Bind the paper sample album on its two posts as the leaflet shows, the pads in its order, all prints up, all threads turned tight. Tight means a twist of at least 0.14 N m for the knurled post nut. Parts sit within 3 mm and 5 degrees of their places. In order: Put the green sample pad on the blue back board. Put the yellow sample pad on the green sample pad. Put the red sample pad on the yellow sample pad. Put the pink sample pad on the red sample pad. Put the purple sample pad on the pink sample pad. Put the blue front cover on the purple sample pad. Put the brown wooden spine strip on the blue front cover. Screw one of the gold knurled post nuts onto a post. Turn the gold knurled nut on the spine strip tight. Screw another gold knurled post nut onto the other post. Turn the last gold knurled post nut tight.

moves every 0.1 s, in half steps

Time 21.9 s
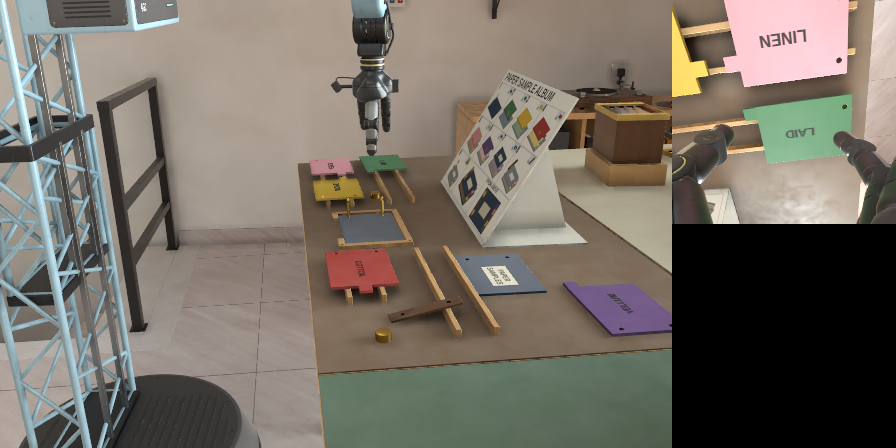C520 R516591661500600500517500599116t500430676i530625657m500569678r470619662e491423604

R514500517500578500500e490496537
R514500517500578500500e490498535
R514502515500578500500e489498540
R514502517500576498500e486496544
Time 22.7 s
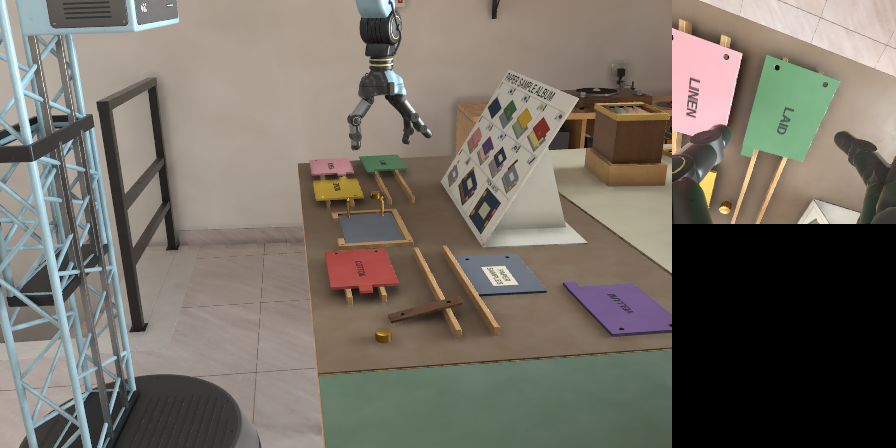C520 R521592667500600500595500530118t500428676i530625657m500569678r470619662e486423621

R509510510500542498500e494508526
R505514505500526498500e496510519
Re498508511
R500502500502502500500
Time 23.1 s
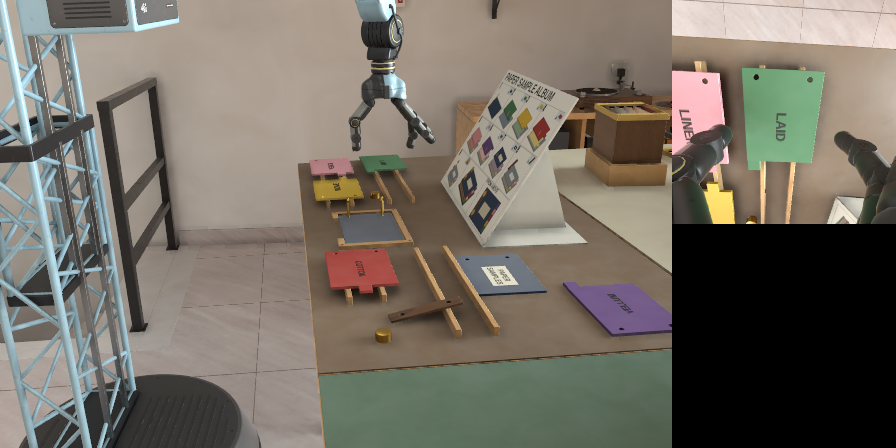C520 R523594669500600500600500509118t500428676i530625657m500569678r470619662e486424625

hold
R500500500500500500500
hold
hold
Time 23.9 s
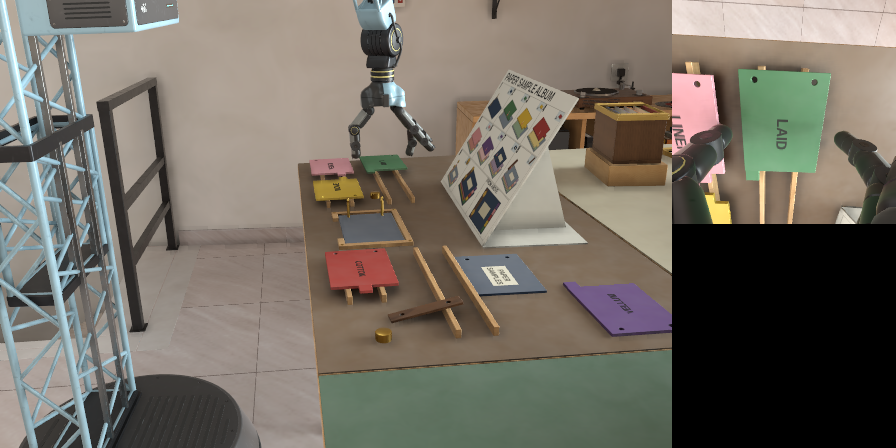C520 R522600669500600500600500509118t500428676i530625657m500569678r470619662e487429626

R500530500500500500500
R498524499
R500516500
R500504500500500500500
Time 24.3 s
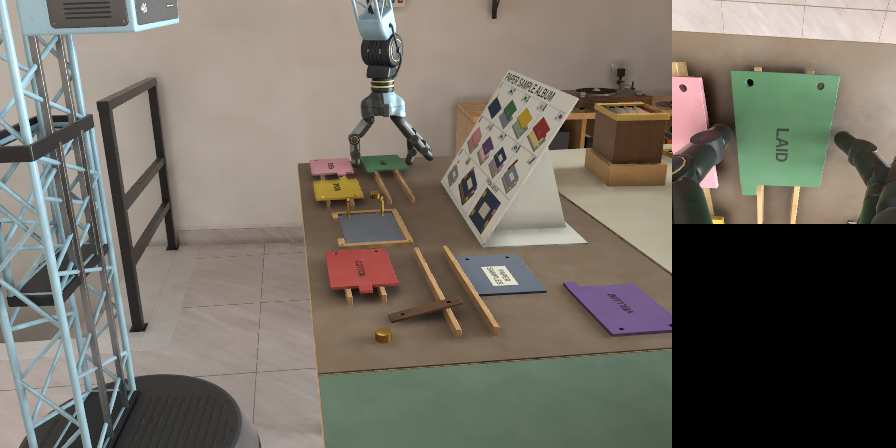C520 R522605669500600500600500509118t500428676i530625657m500569678r470619662e488434628

hold
hold
Rt500504500m500498500
Rt500507500m500495500
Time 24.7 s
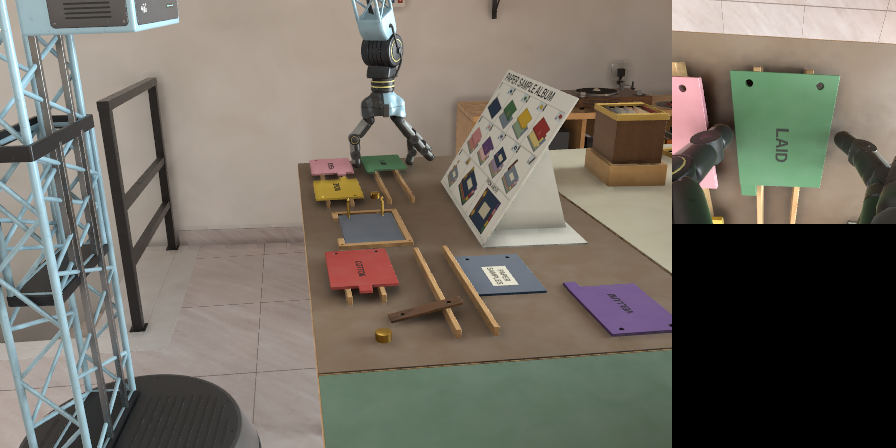C520 R522605669500600500600500509116t500430676i530625657m500569678r470619662e488433628

Rt500510500m500491500
Rt500509500m500495500
Rt500501501i500499501m500495501r500505496
Rt500505501i500494505m500487501r500502498
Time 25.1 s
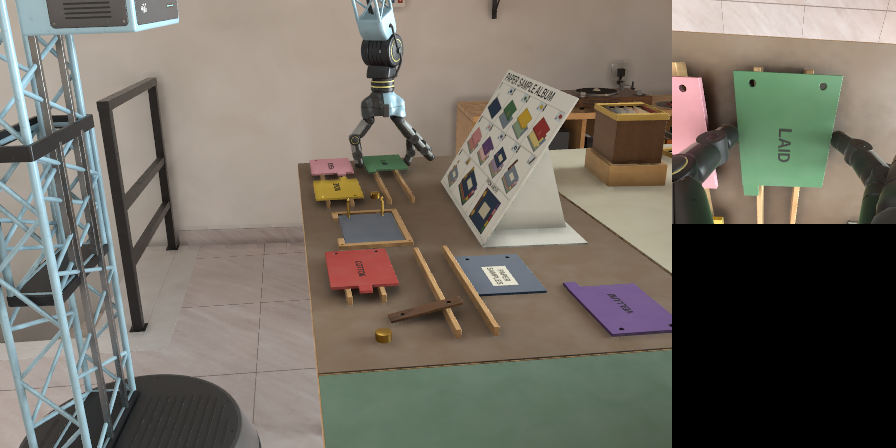C520 R522605669500600500600500509104t500436676i530624657m500563678r470620661e488433628

Rt500511501i500493506m500477500r500498502
Rt500514500i500493506m500478499r500493505
Rt500517499i500492506m500477498r500493505
Rt500518499i500492506m500477498r500493505
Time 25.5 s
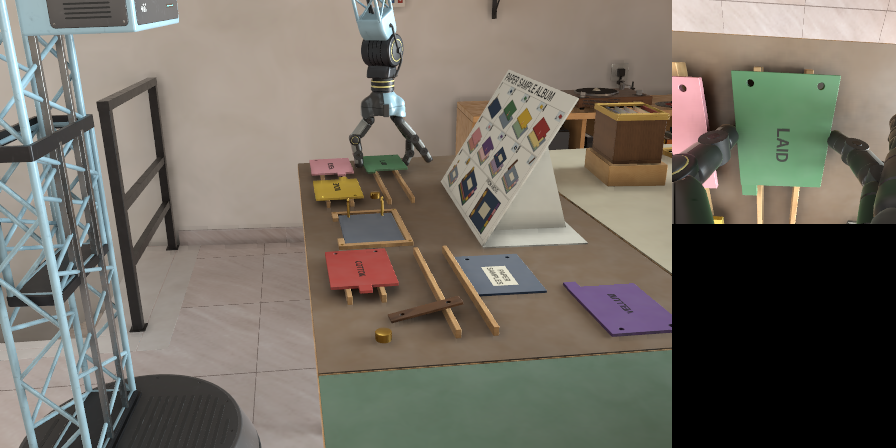C520 R522605669500600500600500509100t500436676i530615665m500560678r470613667e488433628

Ri500492506r500492505
Ri500492505m500476498r500492505
Rt500516500i500492505r500493504
Rm500475498r500494503
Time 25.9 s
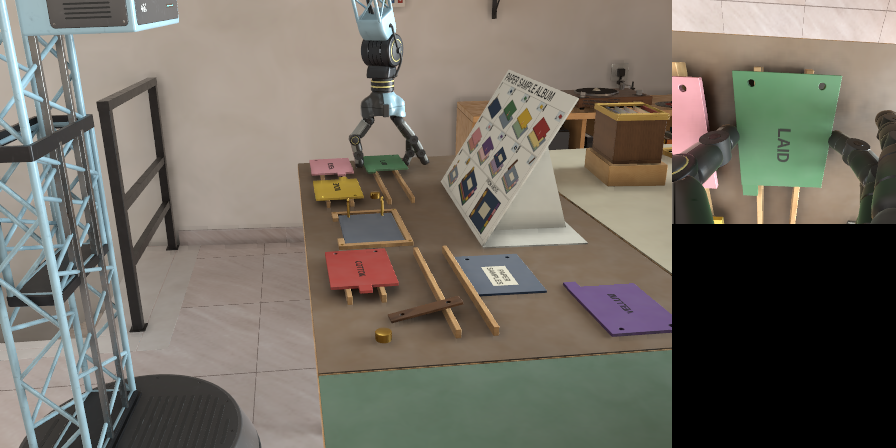C520 R522605669500600500600500509100t500437676i530605671m500561678r470604672e488433628

Ri500494503r500495503
R500498500r500495502
R500494500i500496502r500496502
R500490500i500496502
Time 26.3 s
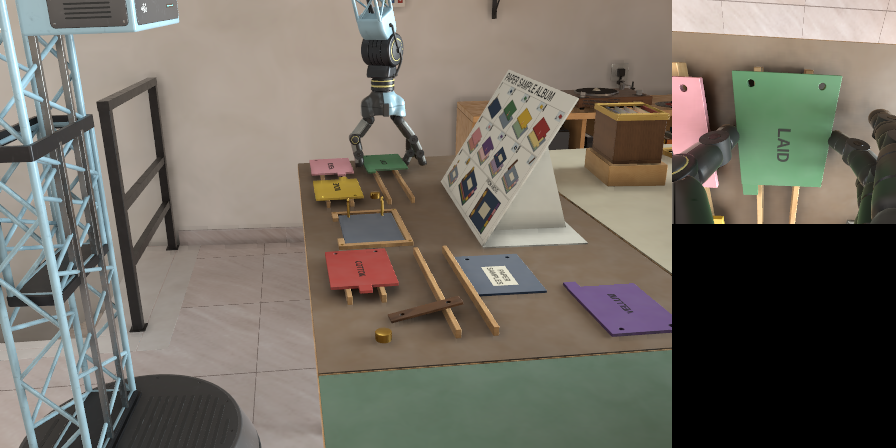C520 R522605669500600500600500509100t500437676i530600674m500560678r470598675e488433628

R500486500i500496502r500496501
R500480500
R500476500
R500474498
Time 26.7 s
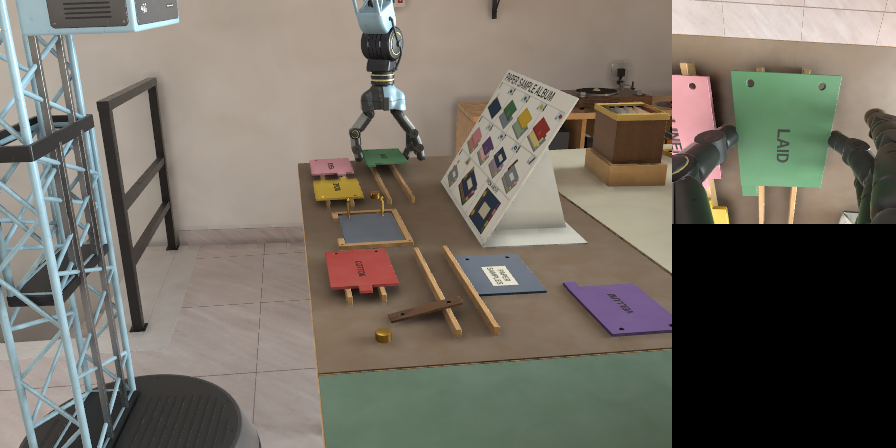C520 R522601669500600500600500509100t500437676i530597676m500560678r470594676e487430627

R500478498i500498500
R500486500
hold
hold
hold
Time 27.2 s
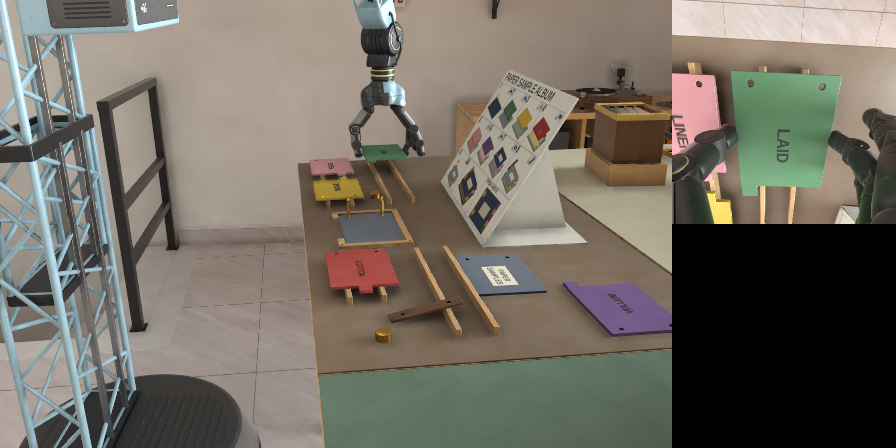C520 R522598669500600500600500509100t500437676i530595676m500560678r470594676e486428626

R498480492
R497462480
R495458446
R489472410
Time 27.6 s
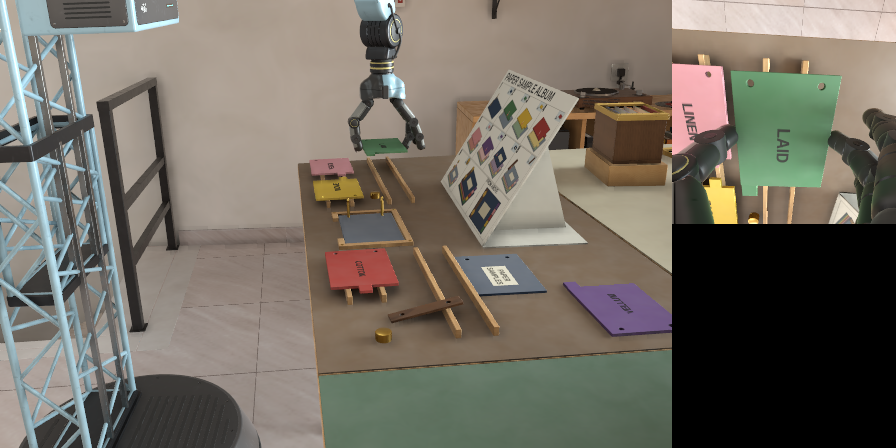C520 R521593665500600500600500509100t500436676i530595676m500560678r470594676e485422623

R487484384
R485488376e507464426
R484488372e506468422
R484490370498502500500e505472425
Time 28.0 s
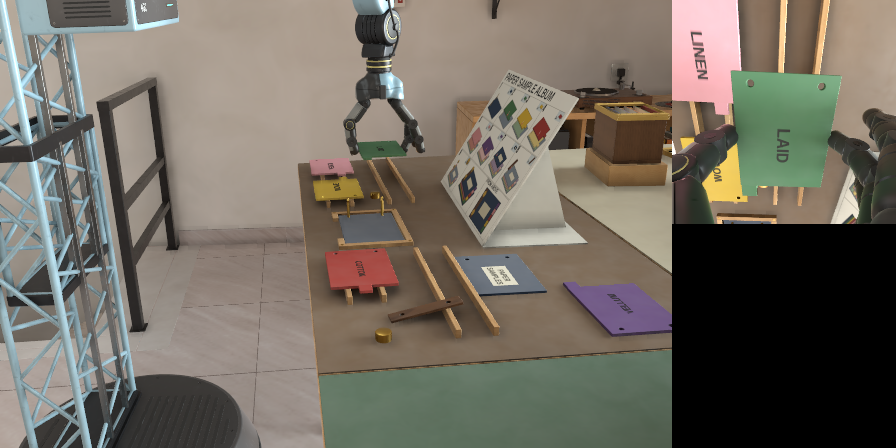C520 R518590640501600500600499509100t500436676i530595676m500560678r470594676e486414609

R484494372
R484496372
R484498372
R484496372
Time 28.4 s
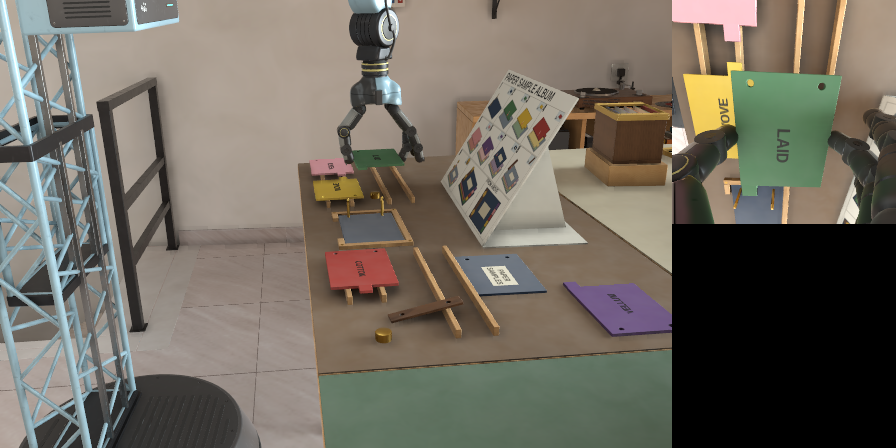C520 R515589614501600500600499508100t500436676i530595676m500560678r470594676e486409594

R484500372500502500500
R484502372
R482504373
R484506372
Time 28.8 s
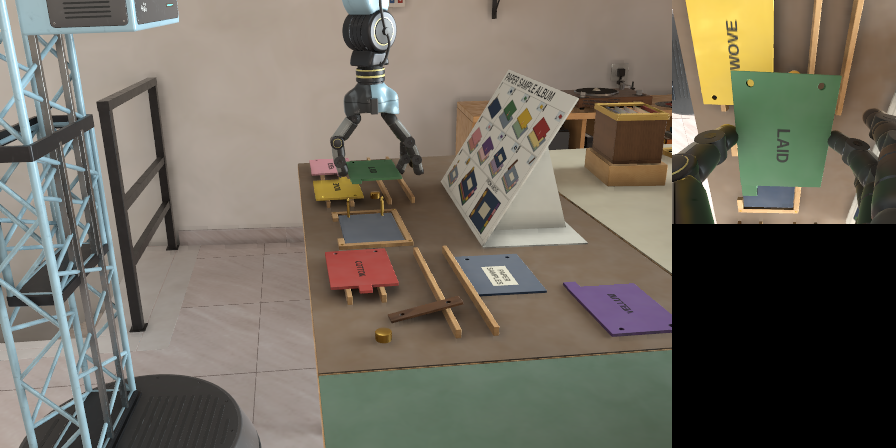C520 R511589587501600500600499507100t500436676i530595676m500560678r470594676e486408576

R484508372
R484508374
R484510382
R485512395500502498500
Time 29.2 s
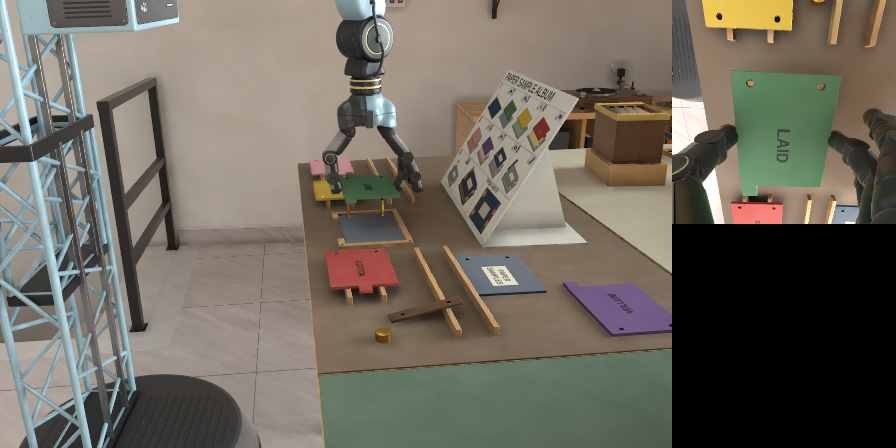C520 R508591562501600500600499507100t500436676i530595676m500560678r470594676e483409556

R490514424
R495516454
R497512480
hold
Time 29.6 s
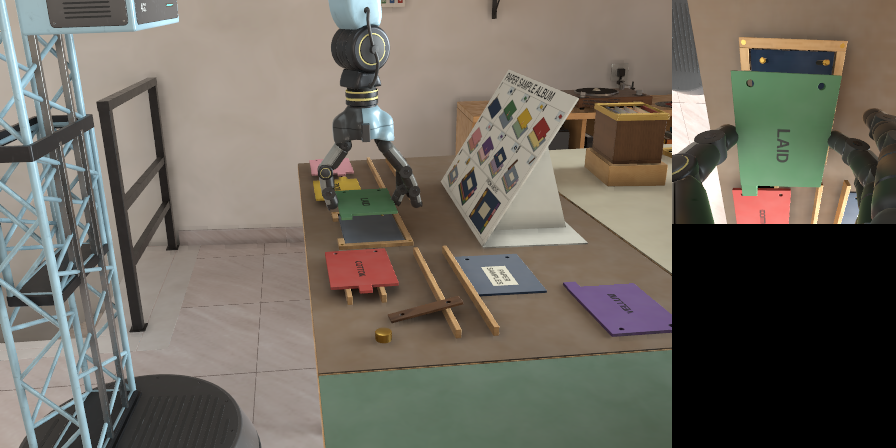C520 R506594550502600500600498506100t500436676i530595676m500560678r470594676e482412547

hold
hold
R505500513e501500506
R510504524498498500500
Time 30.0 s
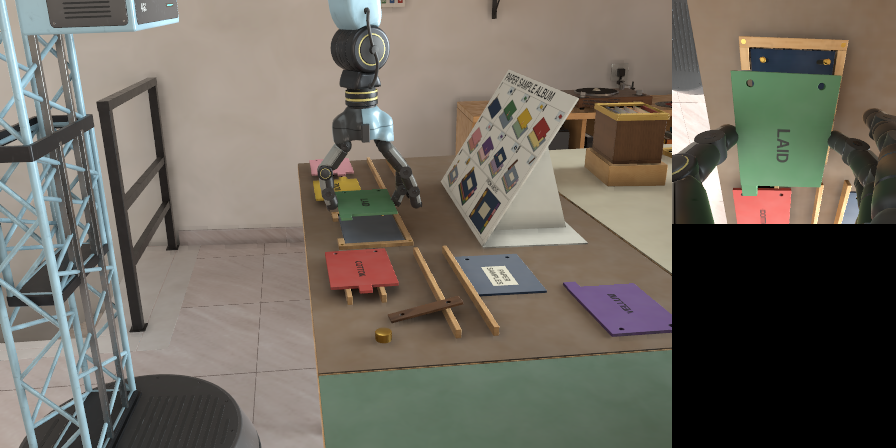C520 R506594551502600500600498506100t500436676i530595676m500560678r470594676e482412548

R511508530
R509510529
R504512518500498500500
R501510504
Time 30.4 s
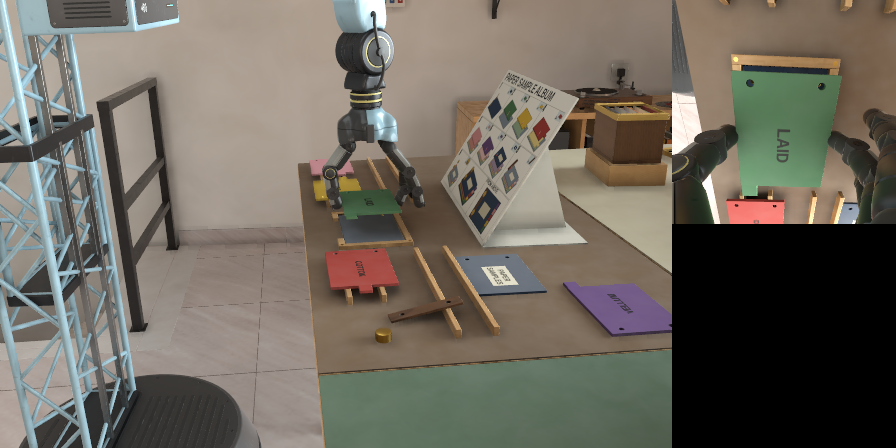C520 R508596556501600499600499508100t500436676i530595676m500560678r470594676e485414553

R500506500
hold
hold
hold
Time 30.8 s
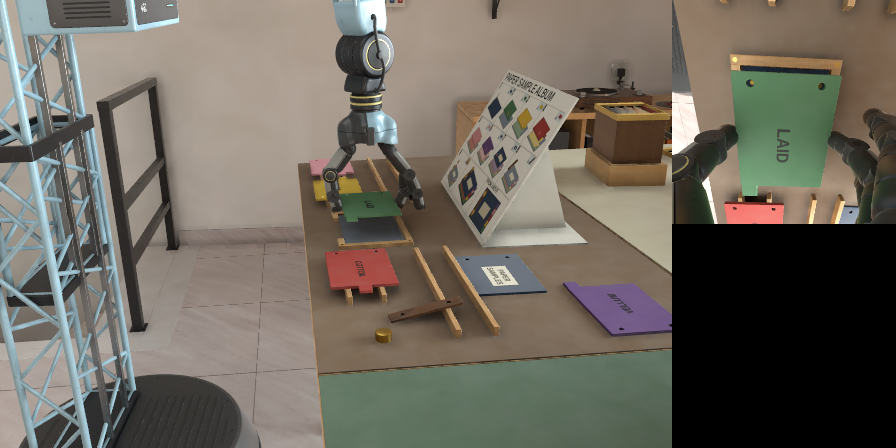C520 R508597556501600499600499508100t500436676i530595676m500560678r470594676e485415554

R500504500
R500510500
R500516500
R500522500
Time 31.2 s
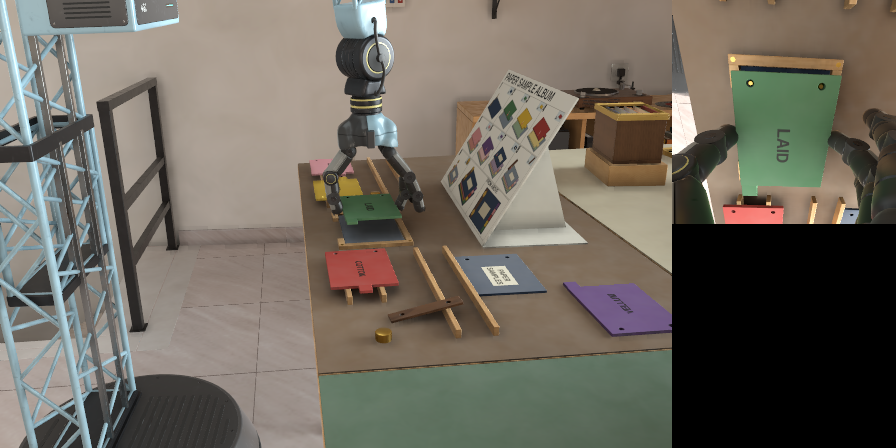C520 R508599556501600499600499508100t500436676i530595676m500560678r470594676e486416554

R500526498
R500528498
R500518500
hold
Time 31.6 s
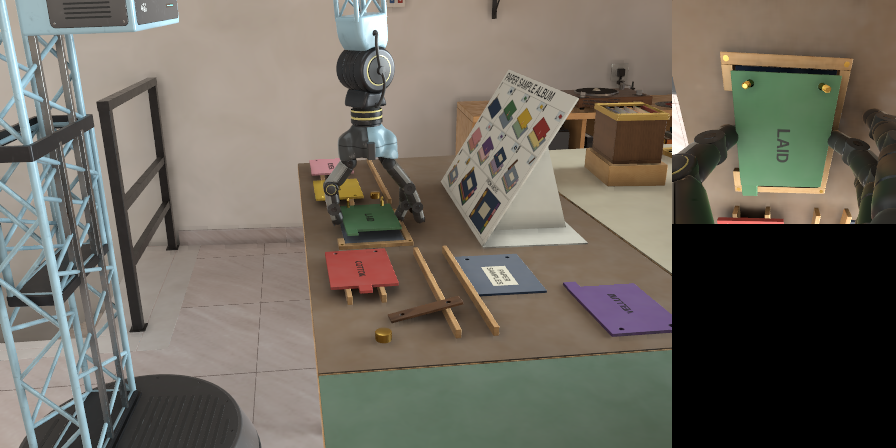C520 R508604556501600499600499508100t500436676i530595676m500560678r470594676e489421555

hold
R500498500
Rt500513500m500482499
Rt500504500m500494500
Rt500499500m500501500
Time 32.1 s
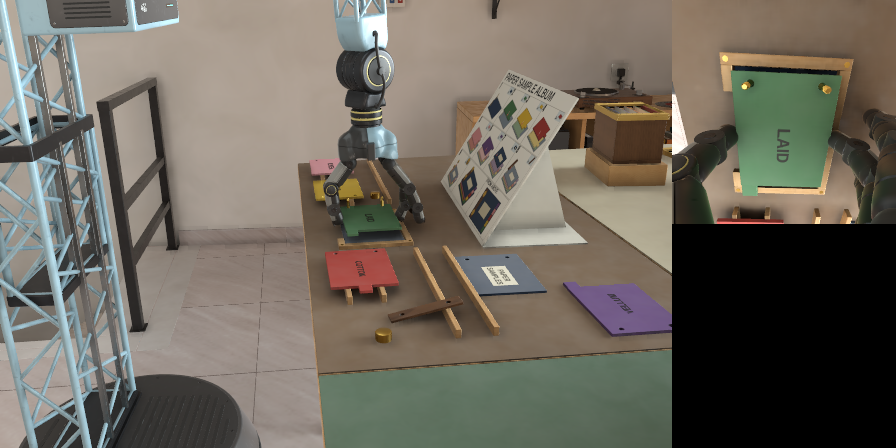C520 R508604556501600499600499508101t500436676i530595676m500561678r470594676e489421556

hold
Rt500499500
Rt500499500m500500501
Rt500497500i500502499m500502500r500502499
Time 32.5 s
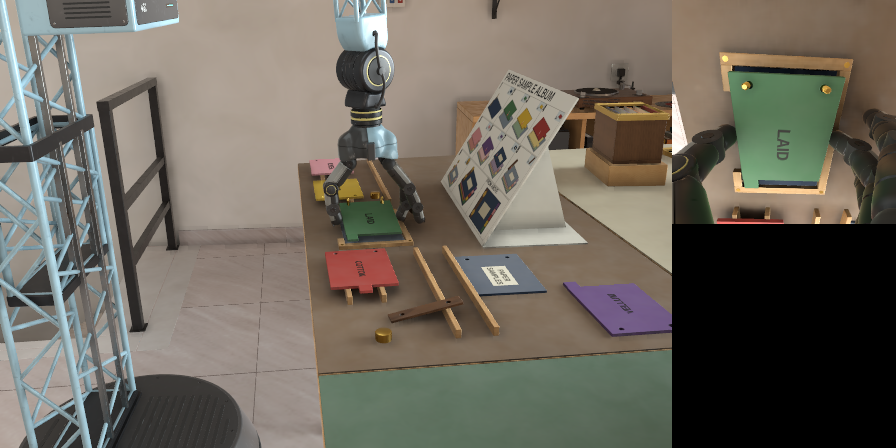C520 R508604556501600499600499508105t500434676i530595676m500562678r470594676e489421556

Rt500497501
Rt500495501i500512494m500504500r500512494
Rt500494500i500519489m500506500r500516491
Ri500517490r500521488
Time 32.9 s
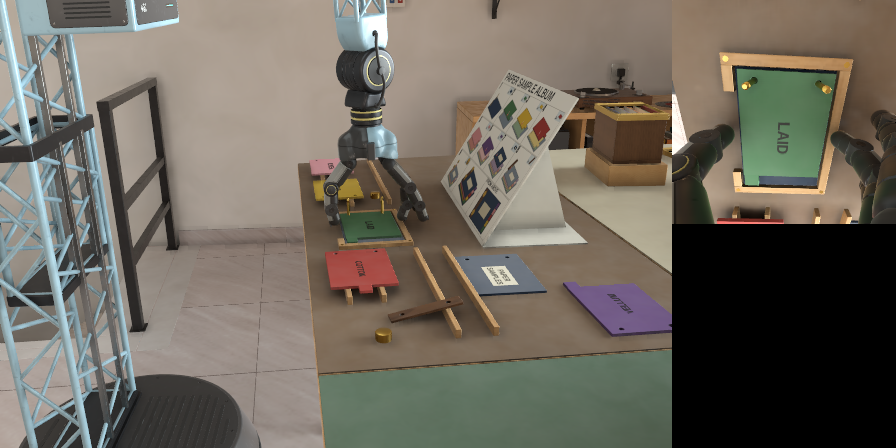C520 R508604556501600499600499508113t500430677i530605670m500566678r470604671e489421556

Ri500514491r500514491
Ri500510493r500511492
Ri500509493r500507494
R500496500t500502500r500506495
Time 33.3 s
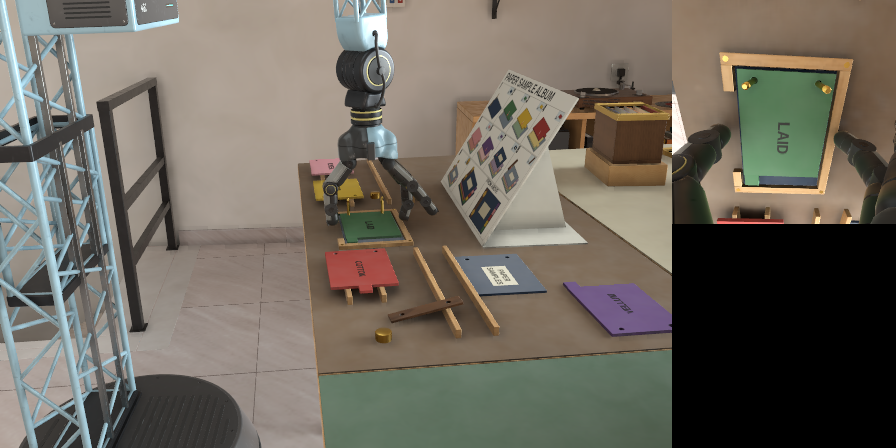C520 R508604556501600499600499508119t500426676i530621660m500569678r470621660e489421556

R500478500
R499458502r500502498
R495440515500496500500i500501499
R489436533500488500500
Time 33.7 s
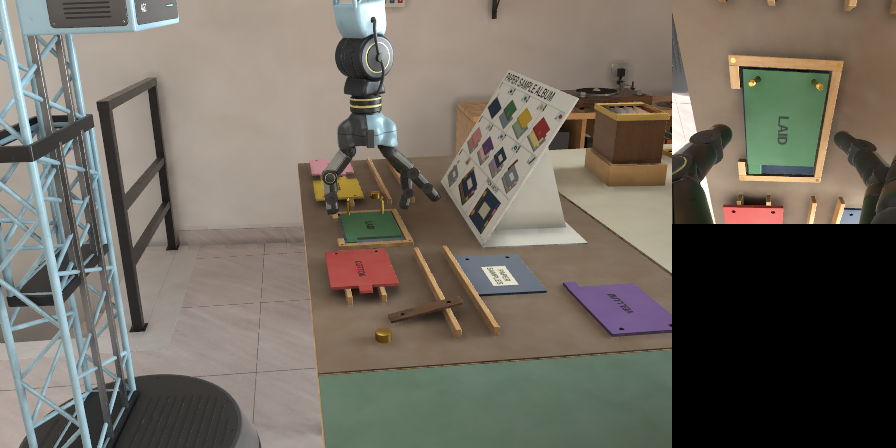C520 R508597557502600499600498509118t500428676i530624658m500569678r470624657e485414555

R483452558500478502500
R475472578500472502500
R473488587500470502500
R474492588500468502500
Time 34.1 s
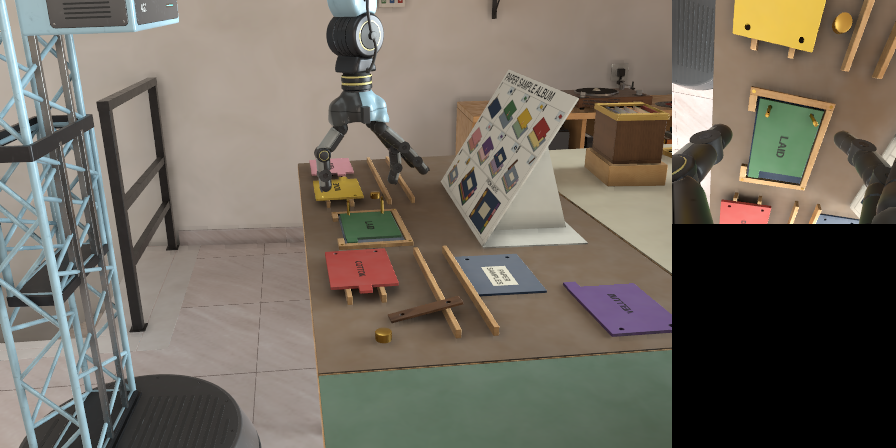C520 R504589572502600500596499527118t500428676i530624657m500569678r470624657e484406567

R472496589500468502500
R473498587500468502500
R471502587500468502500
R473506587500468500500
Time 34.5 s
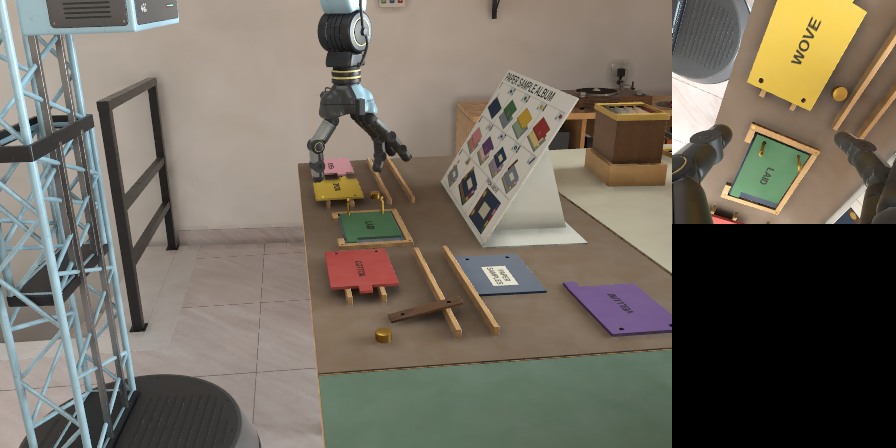C520 R498589590500600500588500548118t500428676i530625657m500569678r470624657e484405585

R476508580500462500500
R479508567500452500500
R485506543500434502500
R492504520500420502500
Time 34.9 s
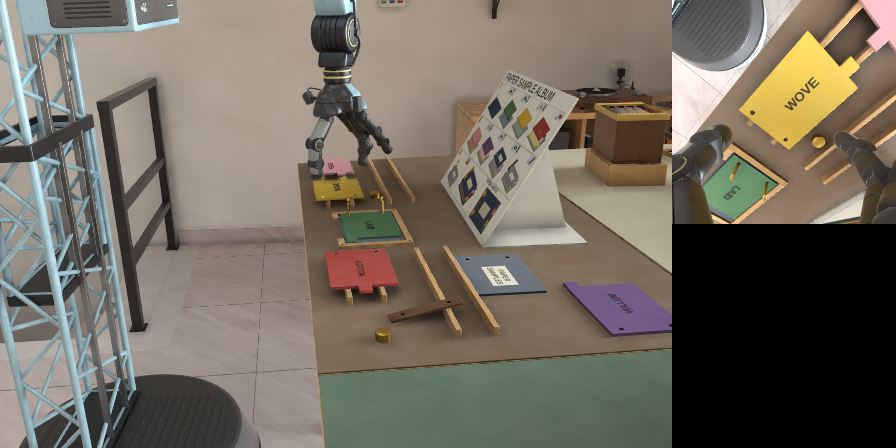C520 R494591604500600500565500576118t500428676i530625657m500569678r470624657e483406601

R498502509500410500500
R498502509500404500500
R496502511500404500500
R498502511500404500500e494504534
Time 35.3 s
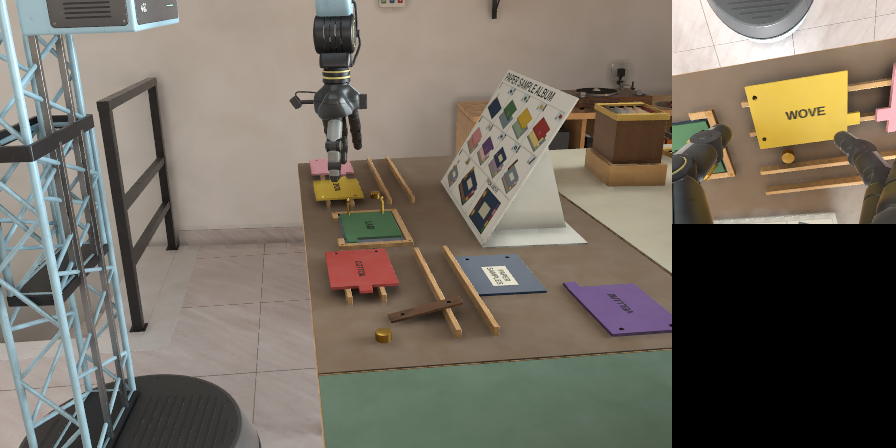C520 R494591606500600500504500600118t500428676i530625657m500569678r470625657e483407604

R498502509500406500500e488504560
R496502511500408500500e484506572
R496502511500410500500e484506563
R498502509500412500500e486506553
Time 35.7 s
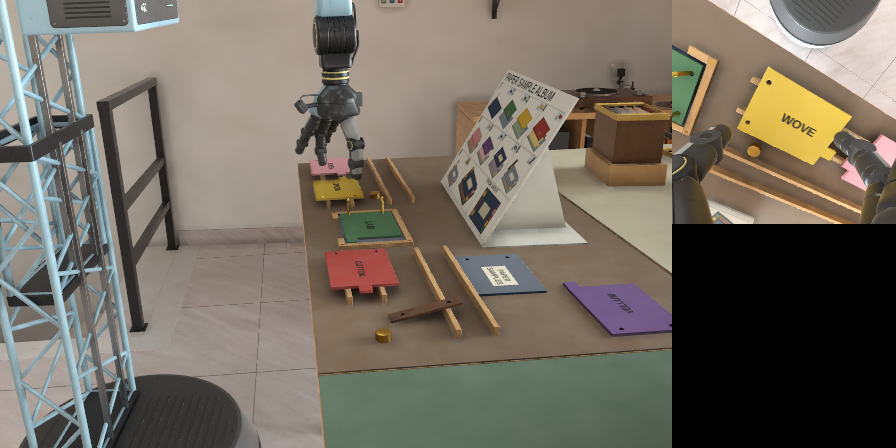C520 R493592608500600500440500580118t500428676i530625657m500569678r470625657e481408616

R498502509500412500500e486506546
R496502509500412500500e488506544
R496502509500414500500e488506544
R498502509500418500500
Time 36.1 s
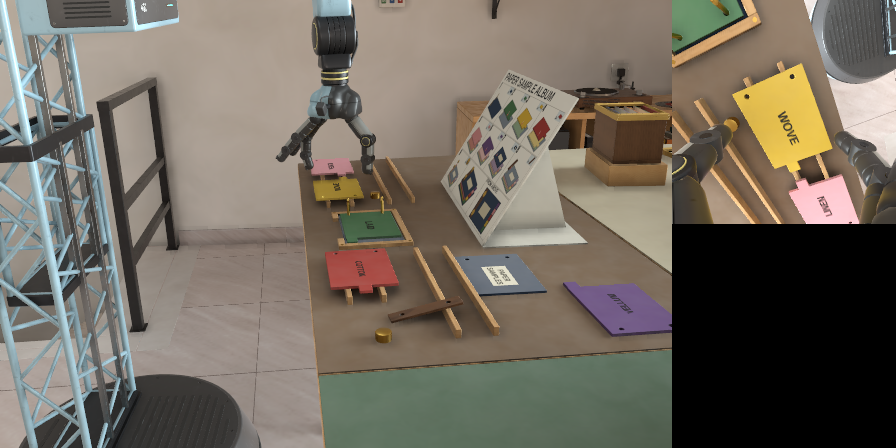C520 R492592610500600500404499529118t500428676i530625657m500569678r470625657e478409625

R497506507500432498500
R499512504500454498500
R499512502500474500500
hold
